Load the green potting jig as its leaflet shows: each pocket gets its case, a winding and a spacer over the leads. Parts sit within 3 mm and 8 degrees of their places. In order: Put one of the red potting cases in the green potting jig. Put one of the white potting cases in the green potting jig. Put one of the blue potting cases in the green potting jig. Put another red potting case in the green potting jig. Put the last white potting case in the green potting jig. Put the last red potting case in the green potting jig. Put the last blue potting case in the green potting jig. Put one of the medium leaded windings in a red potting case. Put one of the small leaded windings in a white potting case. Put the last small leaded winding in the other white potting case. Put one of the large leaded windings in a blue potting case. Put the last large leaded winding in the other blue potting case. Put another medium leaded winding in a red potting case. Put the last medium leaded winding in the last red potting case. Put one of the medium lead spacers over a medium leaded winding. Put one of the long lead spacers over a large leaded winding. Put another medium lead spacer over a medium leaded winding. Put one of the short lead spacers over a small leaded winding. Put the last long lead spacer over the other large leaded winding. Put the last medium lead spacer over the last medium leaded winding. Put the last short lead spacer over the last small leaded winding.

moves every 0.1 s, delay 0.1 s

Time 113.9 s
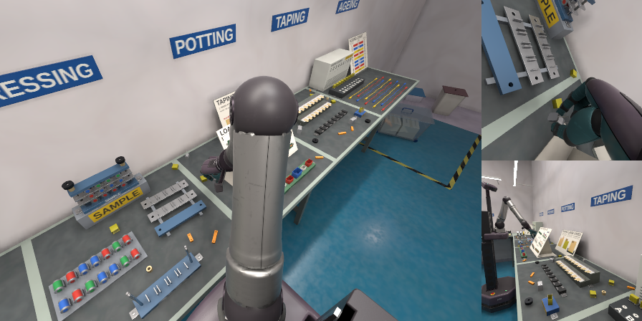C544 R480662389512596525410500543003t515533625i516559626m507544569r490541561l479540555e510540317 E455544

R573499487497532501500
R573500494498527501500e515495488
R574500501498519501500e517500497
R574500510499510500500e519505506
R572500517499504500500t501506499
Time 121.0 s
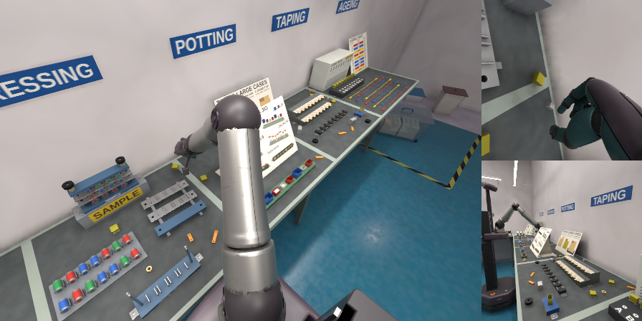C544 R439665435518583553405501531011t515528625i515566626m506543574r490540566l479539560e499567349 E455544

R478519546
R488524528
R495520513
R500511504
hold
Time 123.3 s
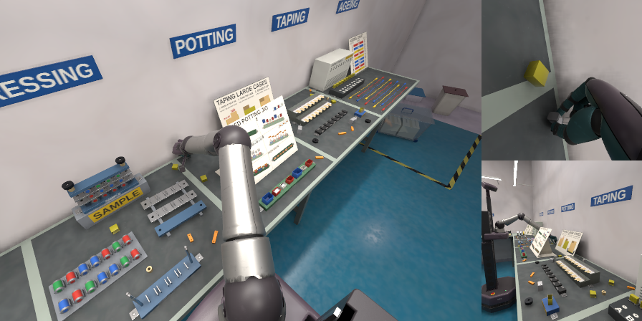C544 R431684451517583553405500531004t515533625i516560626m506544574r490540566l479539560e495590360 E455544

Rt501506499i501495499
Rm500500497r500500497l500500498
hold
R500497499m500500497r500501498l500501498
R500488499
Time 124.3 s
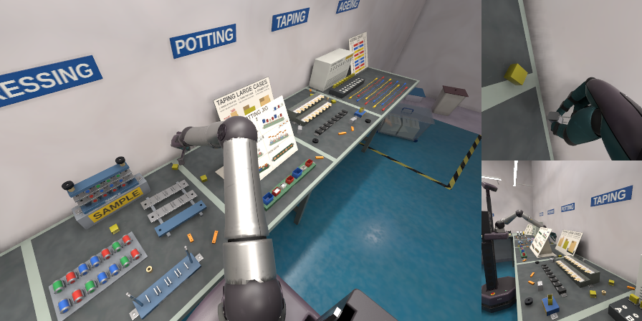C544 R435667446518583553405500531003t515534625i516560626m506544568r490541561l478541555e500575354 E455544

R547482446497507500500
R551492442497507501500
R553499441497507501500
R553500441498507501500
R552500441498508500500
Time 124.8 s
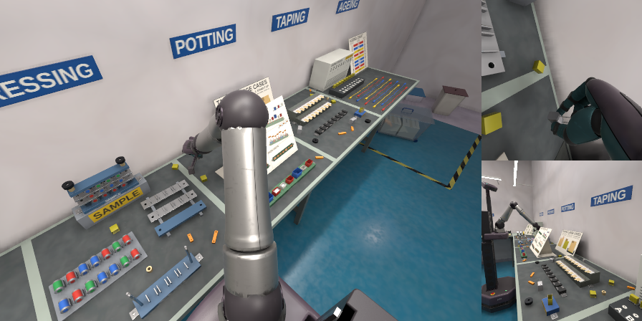C544 R457662422522585549409500541003t515534625i516560626m506544568r490541561l478541555e501552335 E455544

R552500441498508500500
R552500441497507500500
R553500442497507501500
R557500446497507501500
R561501452497508501500
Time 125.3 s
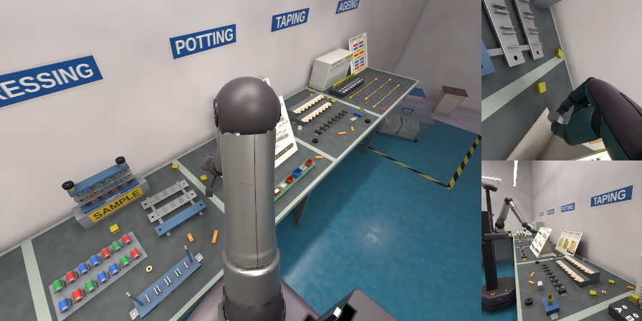C544 R481662396526586543414500551003t515534625i516560626m506544568r490541561l478541555e504540318 E455544

R567501464497508501500
R571501477497509501500
R574500496497509501500
R574500512498508501500
R572500527498507501500
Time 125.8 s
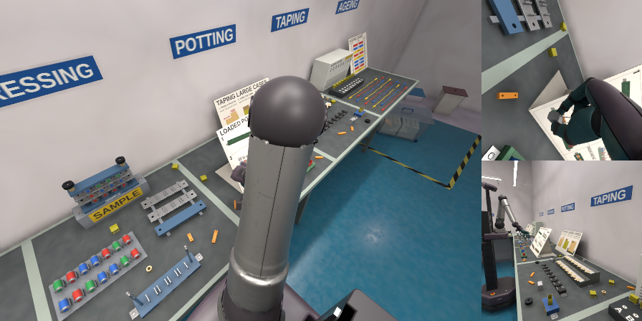C544 R512662388529588536421501562003t515534625i516560626m506544568r490541561l478541555e518538311 E455544

R569500535498507501500
R567499541498507501500
R566499542498507501500
R566499542498507501500e519520526
R565499542499507501500e516523528
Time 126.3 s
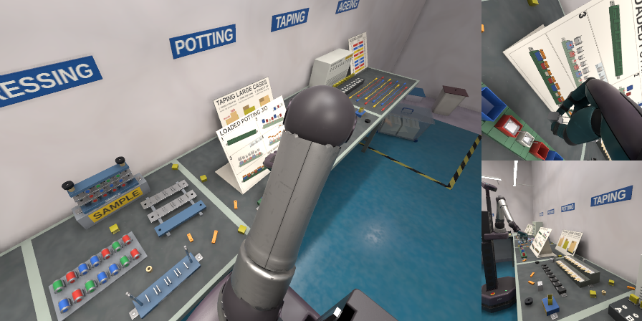C544 R543662405531590530428501570003t515534625i516560626m506544568r490541561l478541555e531545320 E455544

R565500542499507501500e515526531
R563502541499507501500e514530532
R558510537499506501500
R548520531499506500500
R531526520
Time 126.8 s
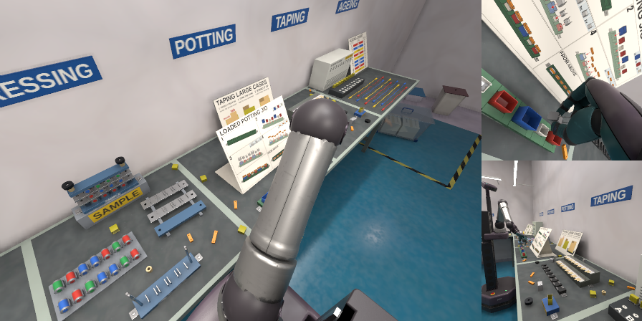C544 R570666422532592524436502577003t515534625i516560626m506544568r490541561l478541555e537559335 E455544

R516525510
R505516503
R501507500501500500500
hold
Rt502505499
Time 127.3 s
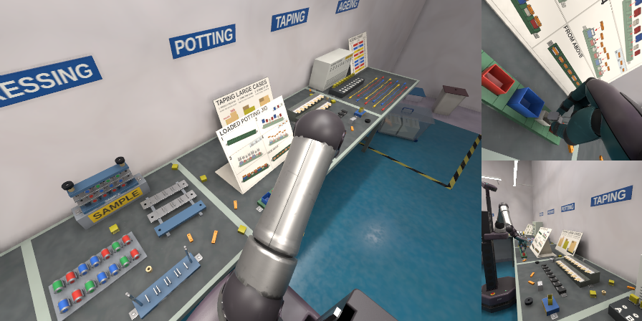C544 R575673425532592524437502578003t515534625i516560626m506544568r490541561l478541555e541566338 E455544

hold
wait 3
R499499499
hold
hold
R499500499499496499500
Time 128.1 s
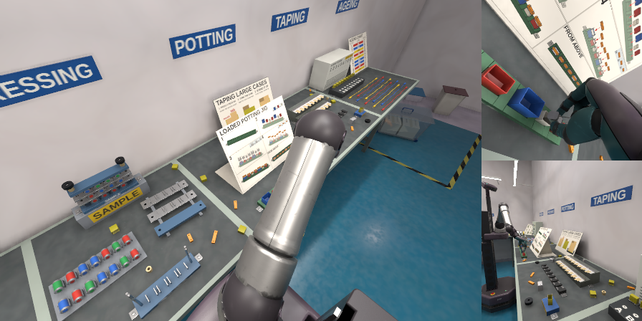C544 R574673425532592524437502578003t517534625i516560626m506544568r490541561l478541555e541566338 E455544

R499502499498493498500
R500504500498493498500
R501504500
R501503501
R501503500501500499500t499505498
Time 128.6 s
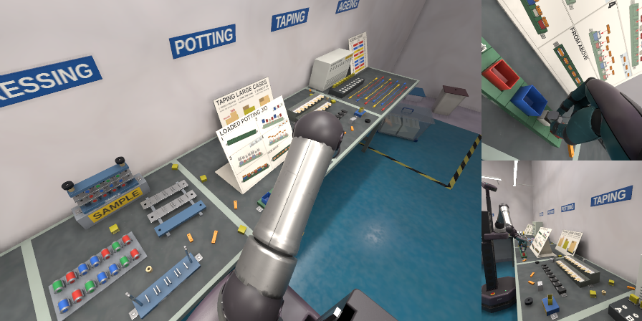C544 R575674425532591525432504573003t517534625i516560626m506544568r490541561l478541555e541568340 E455544

R500504499504500496500
R498505498507500493500e514496489
R497505496509500491500
R497504496509500490500
R498503496506500493500
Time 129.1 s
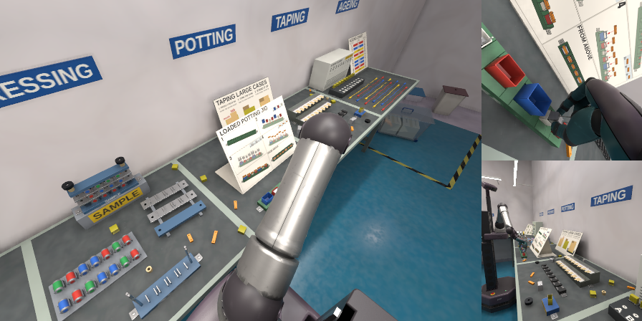C544 R574677426540586532432504573003t515534624i516560626m506544568r490541561l478541555e547567335 E455544

hold
hold
hold
hold
Rt500502499i500497499
Rt500501500i500499500
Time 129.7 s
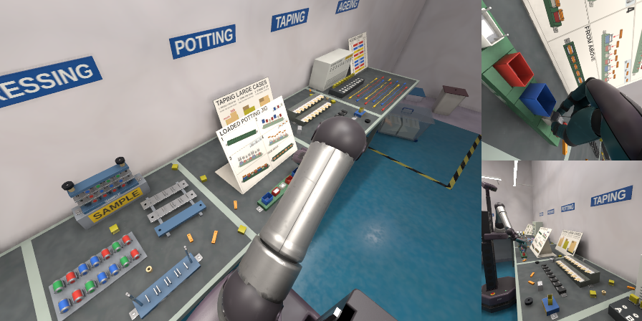C544 R574677425544583535432505573003t515534624i516560626m506544568r490541561l478541555e549567334 E455544

Rt500498500i500502500
Rt500496500i500504500
hold
Rt500498500i499503500m500500501r500500501l500500501
Rm500500502r500500502l500500502
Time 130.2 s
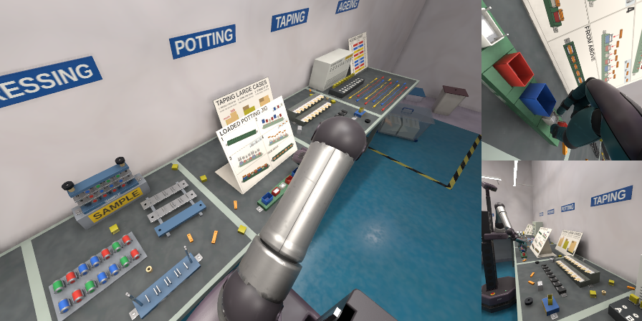C544 R574677425544583535432505573009t515530624i516564626m506544568r490541561l478541555e549567334 E455544

Rm500499503
R498494499t500497500i500503500m500499503r500500502l500500502
R495484497m500500502r500500502
R486476492499498502500m500500502r500500502
R473473483496494505500m500500502r500500502l500499501
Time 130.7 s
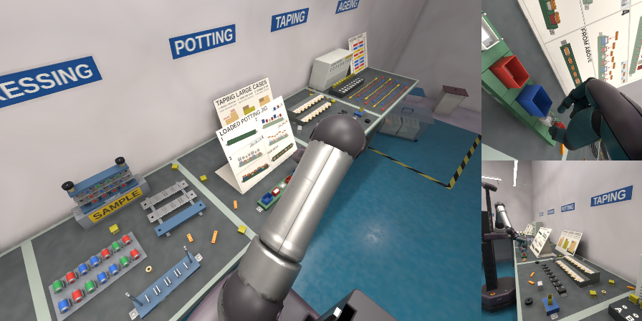C544 R572673424543583535432504573013t515527624i515567626m506543572r490541564l478541558e546563332 E455544

R459477475493490507500m500500502
R447484470491488509500e474476489
R441491467490487509500t500494500i500506499l501500501e477480490
R439495465489487509500l501499501e478483491
R439496465489486509500t500495500e477484492
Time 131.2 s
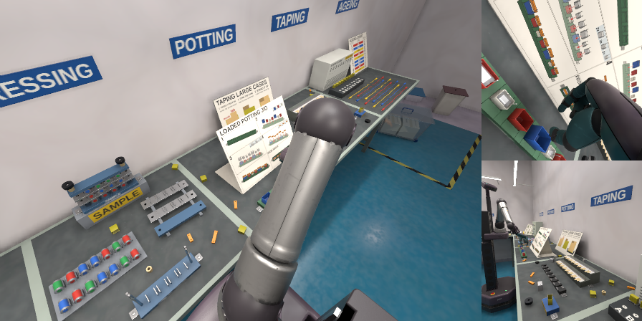C544 R549666412526591531420503559020t515523624i515571625m507543574r490540566l479539559e535552328 E455544

R439496465488486509500e478486493
R439496465488486508500e478488494
R438496466488486508500e478489495
R438496466488487507500e479491495
R438496466487487507500e479492496
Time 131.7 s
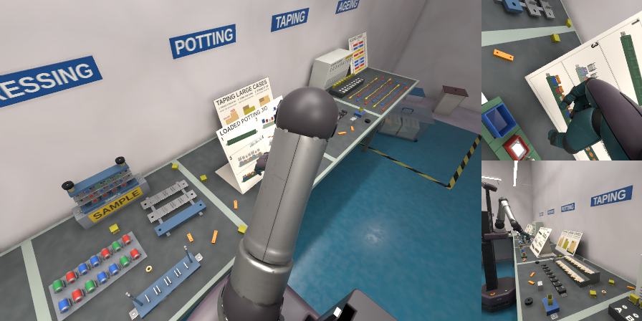C544 R521665396510598518408502540022t515521624i515573625m507543574r490540566l479539560e525547325 E455544

R441496467488488506500e480493497
R445498469489489505500e482495498
R455502475491491503500e487498501
R467507482492492503500
R480507489495494502500
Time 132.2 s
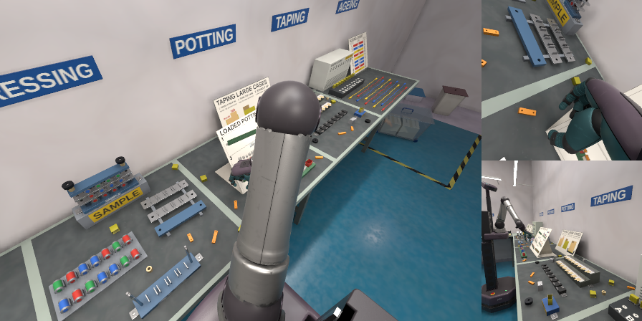C544 R498665384501600502403501525022t515521624i515573625m507543574r490540566l479539560e518545325 E455544

R491505495
hold
hold
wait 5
B500499500
B500496500
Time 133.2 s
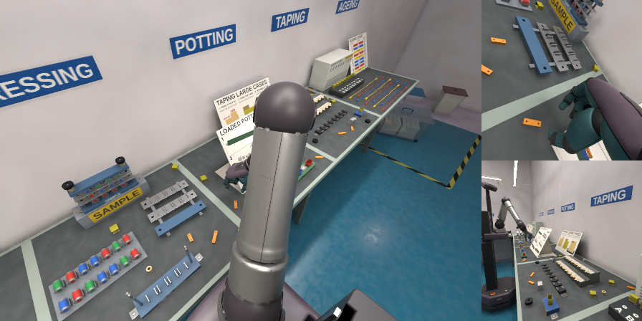C544 R496666383500600500402500522022t515521624i515573625m507543574r490540566l479539560e518546326 E455544

B499490500
B499485500
R502500500 B498480499
B498475499
B498470499
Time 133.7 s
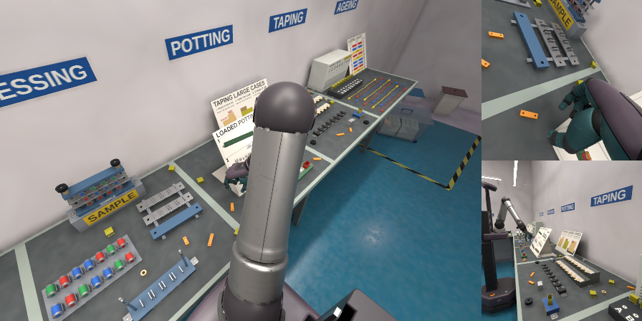C544 R496666383501600500402500522022t515521624i515573625m507543574r490540566l479539560e519546327 E455544

B498466499
B497461499
B497457499
B497453499
B496449499
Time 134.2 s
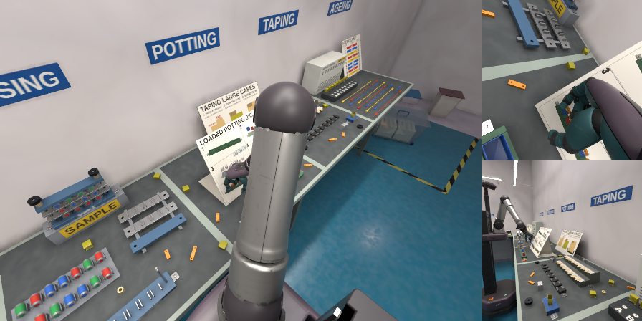C544 R496666383500600500402500522022t515521624i515573625m507543574r490540566l479539560e520546328 E455544

B496446499
B496442499
B495439498
B495436498
B495434498
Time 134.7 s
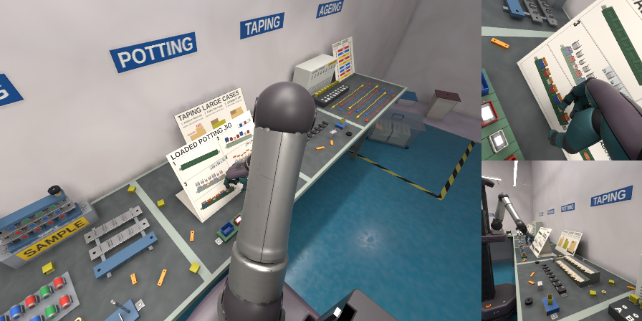C544 R496666383500600500402500522022t515521624i515573625m507543574r490540566l479539560e521546328 E455544

B495432499
B495430498
B495428498
B494426498
B494426499
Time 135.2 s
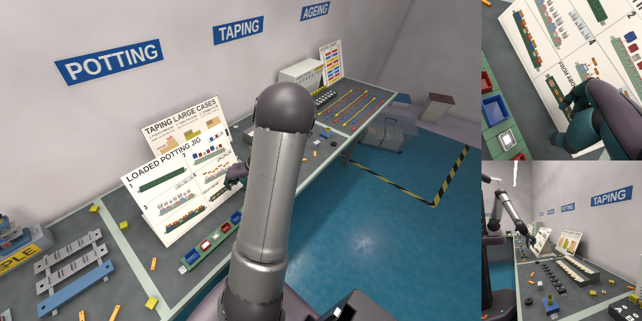C544 R496666383500600500402500522022t515521624i515573625m507543574r490540566l479539560e521546329 E455544

B495426498
B495425498
B494425498
B494426498
B495427498
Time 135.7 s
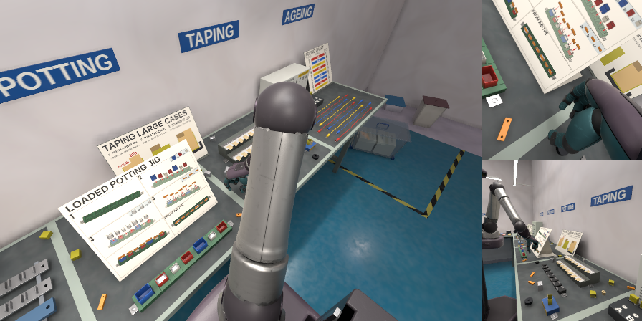C544 R496667382500600500402500522022t515521624i515573625m507543574r490540566l479539560e521546328 E455544

B495428498
B495430499
B495432499
B495434498
B495436498
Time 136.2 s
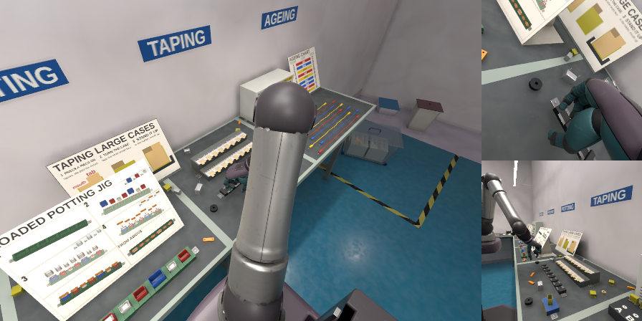C544 R496666383500600500402500522022t515521624i515573625m507543574r490540566l479539560e520546328 E455544

B495439498
B496442499
B496445499
B496449499
B496453499
